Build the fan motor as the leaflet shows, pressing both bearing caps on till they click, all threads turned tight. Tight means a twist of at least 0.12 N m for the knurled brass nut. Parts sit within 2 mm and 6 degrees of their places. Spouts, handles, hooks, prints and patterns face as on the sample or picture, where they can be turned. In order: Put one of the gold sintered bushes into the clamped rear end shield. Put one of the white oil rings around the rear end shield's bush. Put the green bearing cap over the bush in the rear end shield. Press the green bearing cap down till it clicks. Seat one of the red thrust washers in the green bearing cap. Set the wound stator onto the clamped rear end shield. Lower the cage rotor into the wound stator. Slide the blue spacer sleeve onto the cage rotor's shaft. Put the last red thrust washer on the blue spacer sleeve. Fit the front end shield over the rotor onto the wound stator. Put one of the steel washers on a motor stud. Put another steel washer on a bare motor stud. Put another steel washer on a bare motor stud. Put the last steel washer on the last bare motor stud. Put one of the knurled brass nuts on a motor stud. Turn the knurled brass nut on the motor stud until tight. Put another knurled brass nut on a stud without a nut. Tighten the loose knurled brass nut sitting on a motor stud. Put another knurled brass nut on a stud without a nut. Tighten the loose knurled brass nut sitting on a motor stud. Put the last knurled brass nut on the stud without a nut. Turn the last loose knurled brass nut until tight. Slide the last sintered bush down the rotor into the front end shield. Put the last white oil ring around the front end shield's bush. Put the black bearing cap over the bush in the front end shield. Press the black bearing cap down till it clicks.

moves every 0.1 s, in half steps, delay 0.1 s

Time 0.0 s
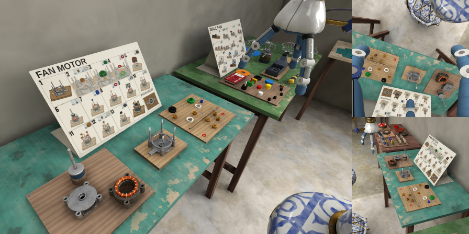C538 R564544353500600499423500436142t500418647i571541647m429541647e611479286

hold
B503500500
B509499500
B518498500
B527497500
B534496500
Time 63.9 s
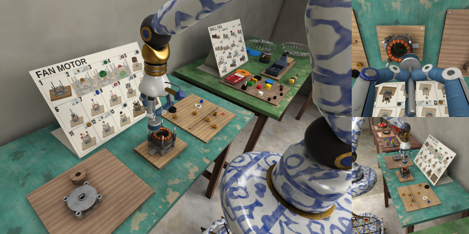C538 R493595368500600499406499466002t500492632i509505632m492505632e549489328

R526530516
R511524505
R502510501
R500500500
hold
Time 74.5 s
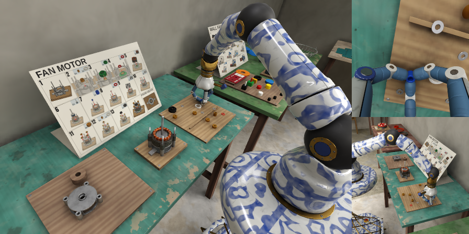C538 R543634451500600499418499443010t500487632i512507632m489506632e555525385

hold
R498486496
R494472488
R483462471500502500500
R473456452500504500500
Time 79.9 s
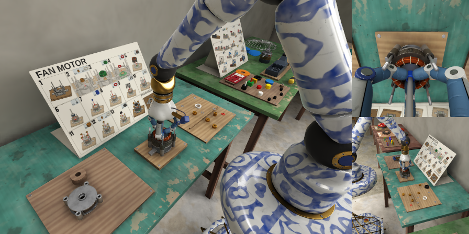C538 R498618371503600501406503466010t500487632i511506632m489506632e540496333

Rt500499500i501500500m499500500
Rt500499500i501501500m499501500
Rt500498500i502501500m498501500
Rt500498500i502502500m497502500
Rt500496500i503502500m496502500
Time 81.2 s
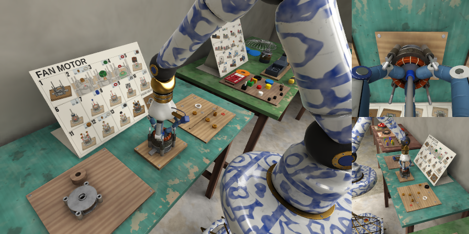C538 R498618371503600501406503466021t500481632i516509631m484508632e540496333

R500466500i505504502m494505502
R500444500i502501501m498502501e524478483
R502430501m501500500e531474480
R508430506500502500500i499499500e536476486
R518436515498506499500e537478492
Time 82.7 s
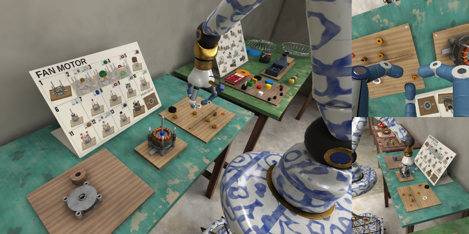C538 R533603400501600499400501496028t500478632i519511633m481511633e556489343

R574540562500518500500e492526550
R572542561500518500500e497528557
R572544561502520501500
R571546559502518501500
R564548555503516500500
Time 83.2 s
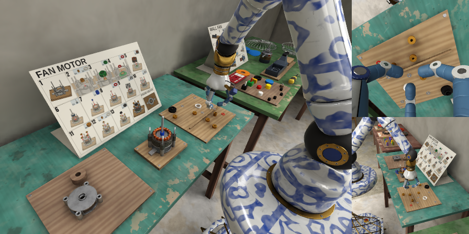C538 R552615417500600499401500514028t500478632i519511633m481511633e556498360

R559546549503516500500
R548542539500512500500
R537536531500508500500
R522528521502506501500
R513520509503504500500
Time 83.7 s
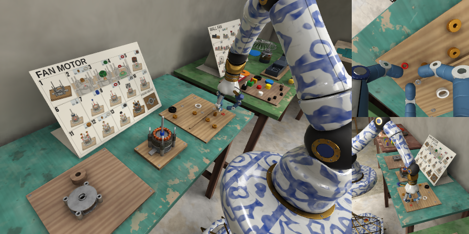C538 R566627428500600499403500525028t500478632i519511633m481511633e559506372

R505512503
hold
hold
hold
R500516500
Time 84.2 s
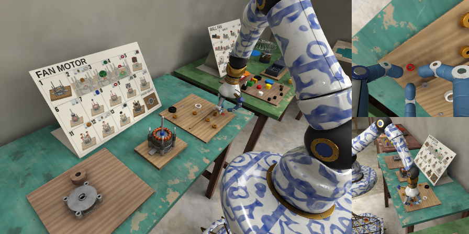C538 R567629429500600500403500526028t500478632i519511633m481511633e559507373

R500532500
R500530500
R500520500e493514510
R500510500
hold
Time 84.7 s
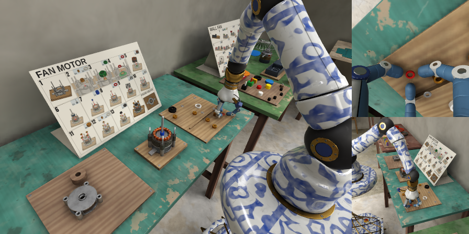C538 R566635429500600500403500526028t500478632i519511632m481511633e558511376

hold
Rt500505500i495497500m504498500
Rt500509500i491495500
Rt500504500i496498500m504498500
Rt500503500i496498500m504497500
Rt500503500i497499500m504497500
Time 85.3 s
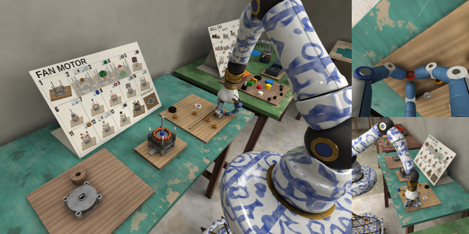C538 R567635429500600500403500526016t500485632i513508632m485509632e558511376

Rm504498500
Rt500505496i491495494m509495494
Rt500502498i495497497m504498497
Rt500501499i496497498
Rt500502499i496497498
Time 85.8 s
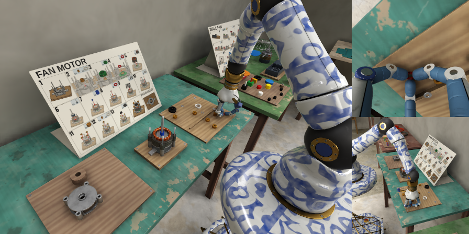C538 R567635429500600500403500526010t500487632i511506632m488506632e558511376

Rt500503498i495497497m504498497
Ri494497496m505498497
Rt500504497m505497496
R498494499i493496495m506497496
R495482497t500505497i492495494m507496495
R485468487500496500500
R468458473500492500500t500506496i491495493m508495494
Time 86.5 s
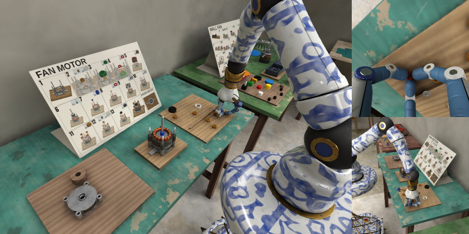C538 R566633428500600500403500526010t500487632i511506632m488506632e558509375

R451452458499488502500i490494493m509495494
R438448449500484500500
R431448442500482500500
R426452438498482499500
R426454438497482500500i490495493m507495495e485470434
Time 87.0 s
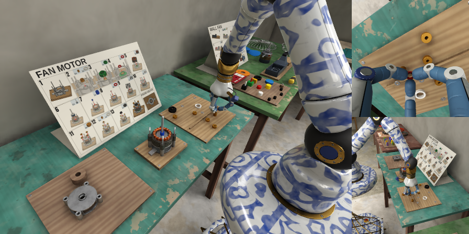C538 R552620417500600500401500513010t500487632i511506632m489506632e555498360

R426456438499480502500
R427456437500480500500i491495493
R424456437498480499500
R424458437497482500500m507496495
R424462437497482500500t500505496
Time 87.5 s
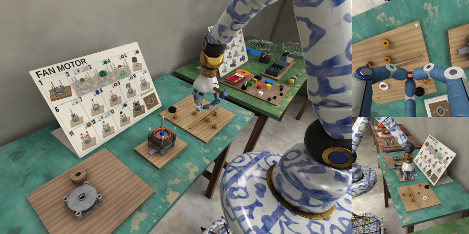C538 R530607398500600500400500493010t500487632i511506632m489506632e554489340

R424462437500480500500m506496495
R423464436500480500500
R424466437499480502500
R429470441497482500500
R436478448498484499500t500506496i491495493m507495495e486500475
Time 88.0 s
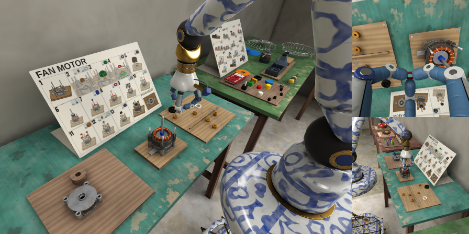C538 R510597381500600500403500475010t500486632i511506632m488506632e555487331

R446486455500486500500
R460496467499490502500i490495493
R475504480499494502500
R486508488
R495504494499498502500
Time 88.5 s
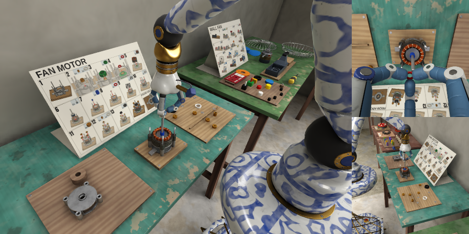C538 R499595371501600500406501466010t500486632i511506632m488506632e552488328

hold
hold
hold
R499508502i492495493
R499516502
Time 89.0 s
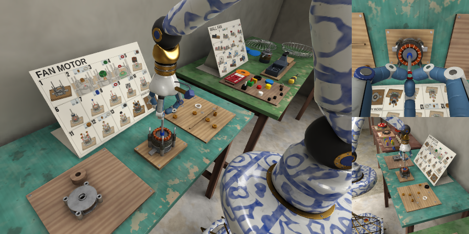C538 R498596371500600499406500465010t500486632i511506632m488506632e551488328

R500518503
R502518501
R500524500
R498530499
R498542499
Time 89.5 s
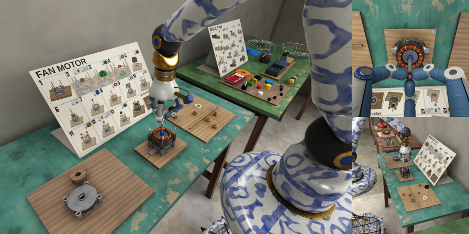C538 R498602371500600499406500466010t500486632i511506632m488506632e548490330

R500552500
R502548501
R500538500
R500526500
R500516500
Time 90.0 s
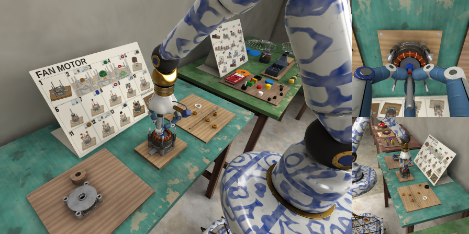C538 R498614371500600499406500466010t500486632i511506632m488506632e542494333

R500508500
hold
hold
hold
Rt500503498i496497497m504498497
Rt500499500i499500500m501500500
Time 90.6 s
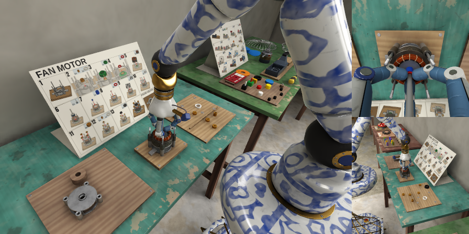C538 R498615371500600499406500466010t500486632i511506632m488506632e541495333

Ri501501500m499500500
Rt500498500i502501500m498501500
Rt500497500i503502500m497502500
Rt500497500i504502500m497503500
Ri504502501
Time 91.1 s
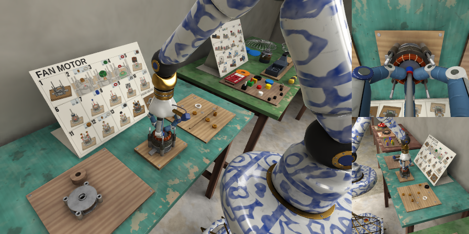C538 R498615371500600499406500466015t500484632i513507632m486507632e541495333

hold
Rt500499501
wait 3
R500482500t500495500i505503500m495503501
R501464498t500489500i510506500m490506501
R503444500t500486502i513508503m486508504
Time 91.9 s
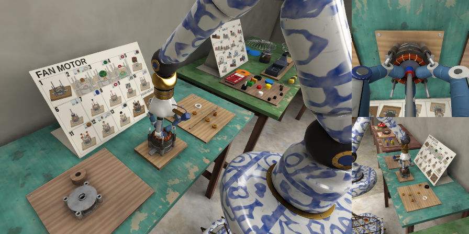C538 R498614371500600499406500466022t500480633i517509633m484509632e542494333

R500432500501500498500t500486507i515509510m484509510
R491434491t500484513i513508512m485509513e524482476
R482446480t500483511i516509510m484509510
R463464459t500482506i516509505m485509504
R445478442500498500500t500486501i513507502m489507501
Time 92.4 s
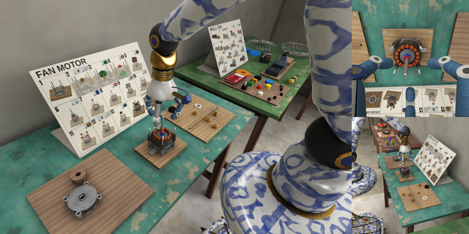C538 R495597368500600500406500466078t500453646i540523646m459524646e549489326

R432496430
R426508424i503502500
R425518423
R427524422499498502500
R429530423e451534468
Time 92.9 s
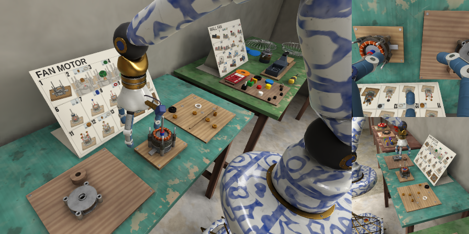C538 R476598348501600500406501465100t500442646i550529647m450529647e539494320

R429532423499498502500
R428536425
R431540427499498502500
R435542432
R440542439
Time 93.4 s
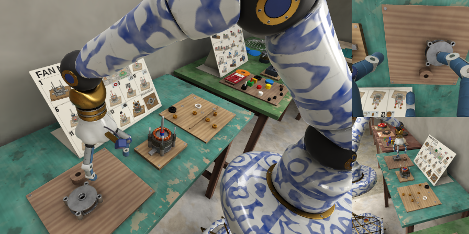C538 R458608327501600500407501463100t500442646i550529647m450529647e525507312

R452540449
R463536462499498502500
R477530477
R486524488
R493512495
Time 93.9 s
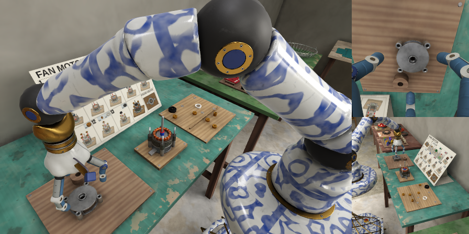C538 R447618316502600499407501462100t500442646i550529647m450529647e518517309

hold
hold
hold
R502520501
R502540501502500501500
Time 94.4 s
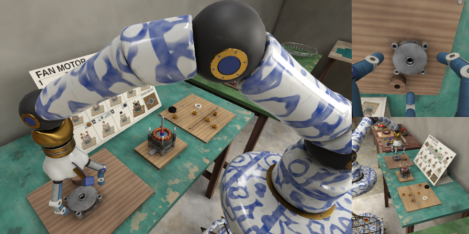C538 R447619316501600499407500462100t500442646i550529647m450529647e518517309

R502540501e490518490
R502528501
R501520498500500500500
R500516500
hold
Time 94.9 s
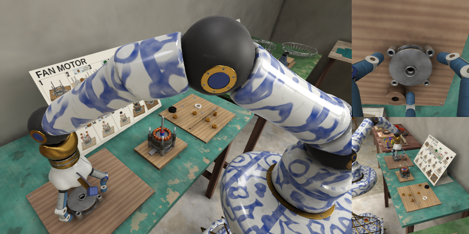C538 R447628316501600500407501462100t500442646i550529647m450529647e516521307

hold
hold
Rt500507501i496498500m504497500
R500500500
Rt500505500i496498500m504497500
Ri496497500m504498500
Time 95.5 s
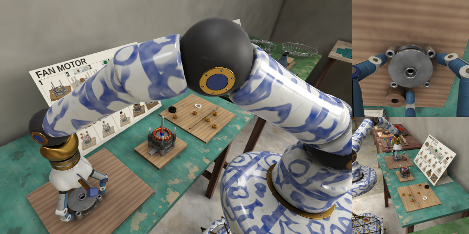C538 R447629316501600500407501462091t500448647i547527647m453527647e515522307

Ri496497500m504498500
Rt500503500i496497500m504498500
Rt500505500i496498500m504498500
Ri496498500m504498500
Rt500505500i496498499m504497499
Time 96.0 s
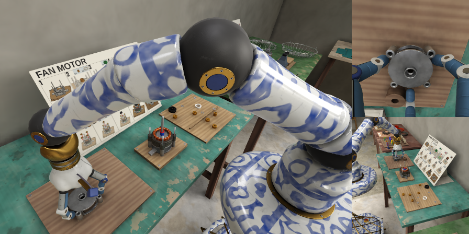C538 R447629316501600500407501462080t500452646i542524647m458524647e515522307

Rt500505498i496498498m504497498
Rt500501500i499500500m504498497
Rt500499500i501500500m505497494
Rm505498494
Rm504498494
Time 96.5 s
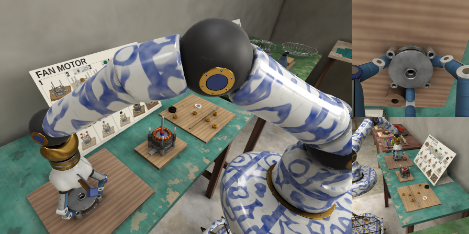C538 R447629316501600500407501462072t500454646i540524646m466520642e515522307

Rm504498494
Rm504497494
Rt500502500i497498500m502499500
Rt500506500i493496500m504498502
Ri492495500m504498502
Ri493496499
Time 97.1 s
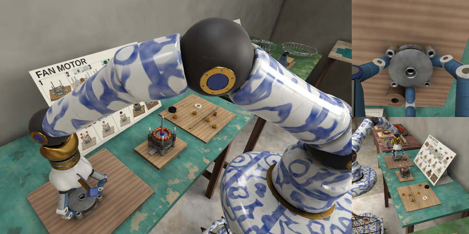C538 R447628316500600500407500462068t500455646i540523646m471517636e515522307

hold
Rt500505499
Rm504498499
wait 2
R503488502
R507474507
R519458521
R532448535t500506499i492495499m506497498
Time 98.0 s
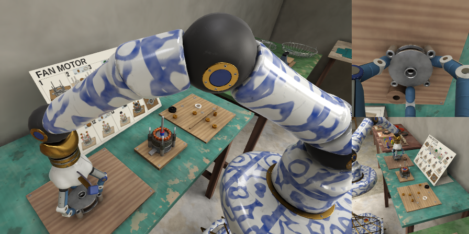C538 R448625317500600500407500462067t500455646i539523646m471517637e518517308

R543442547t500507499i491494499m507496498
R551440556500502500500
R555438561
R557440565
R559444566
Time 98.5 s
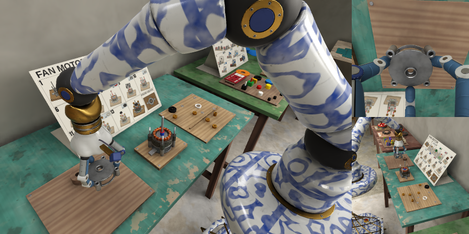C538 R459611330499600500407499463066t500455646i539523647m471516637e527505314

R559448566501502498500e546460518
R561448567
R562450568
R564454569
R564458569500502497500
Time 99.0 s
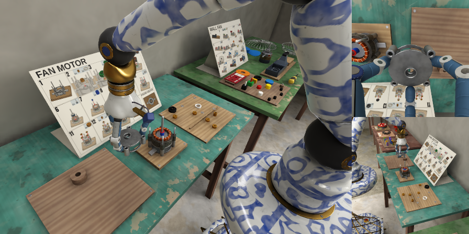C538 R477595350499600500407499464066t500455646i539523647m471516637e544491321

R562464568
R561470567501502498500
R557482562
R548496553
R534516539
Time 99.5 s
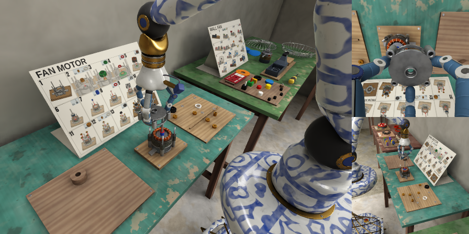C538 R493588367500600500406500465066t500455646i539523647m471516637e553487327

R520528524
R509528511
R504522505
R500512500
hold
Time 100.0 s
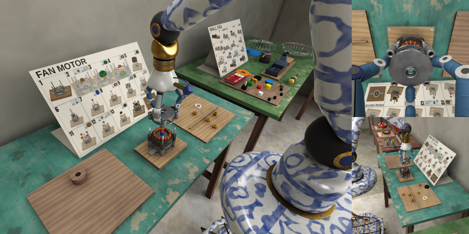C538 R497594372500600500406500465066t500455646i539523647m471516637e551488329

R501500498
hold
hold
R500498500504500505500
R500500500504500508500
R500500500503500507500
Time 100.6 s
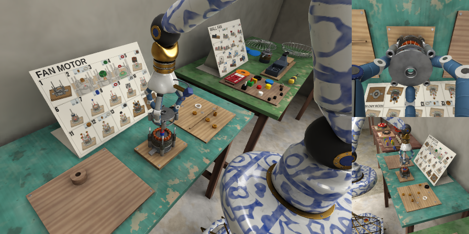C538 R497595372498600502406499465066t500455646i539523647m471516637e553487328

R500502500
hold
hold
hold
R500506500
R500512500
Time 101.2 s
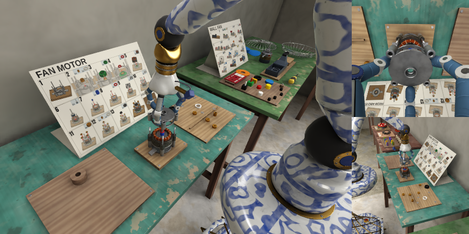C538 R497595372496600502406497465066t500455646i539523647m471516637e553487328

R500514500e486506495
R500514500e486506495
R500518500e489506502
R502522501
R500522500
